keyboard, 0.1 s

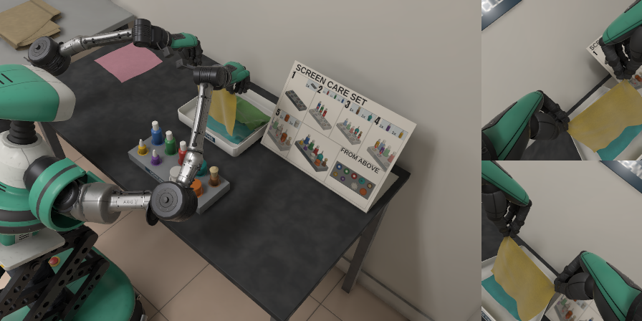R -19 886 1072, 10 96 25, 48 -27 83, 0, tips 14 41 126, 21 49 125, 3 49 126, -12 47 122, -28 49 109. L -136 886 1190, 25 96 12, -78 27 -57, 0, tips 14 -43 125, 23 -52 126, 4 -50 126, -13 -46 122, -28 -49 109. Base. Camera 1124, 1 75 66, 100 -1 0

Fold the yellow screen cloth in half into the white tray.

-
